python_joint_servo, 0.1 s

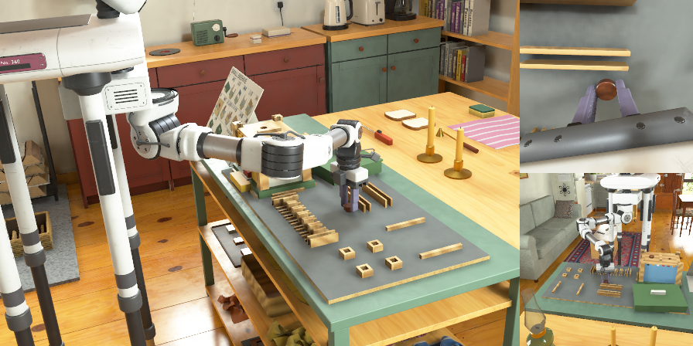R joints 48 89 -99 100 -93 81 30, 754 17 36, 1 0 -100, 38 -92 0, 30. Torso joints 647. Base. Camera 236 -1453 807, 16 91 -39, 98 -21 -7
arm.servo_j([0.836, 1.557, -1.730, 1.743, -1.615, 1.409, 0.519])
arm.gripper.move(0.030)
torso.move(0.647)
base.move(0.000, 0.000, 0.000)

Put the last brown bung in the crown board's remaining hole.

arm.servo_j([0.840, 1.598, -1.687, 1.759, -1.569, 1.445, 0.526])
arm.gripper.move(0.020)
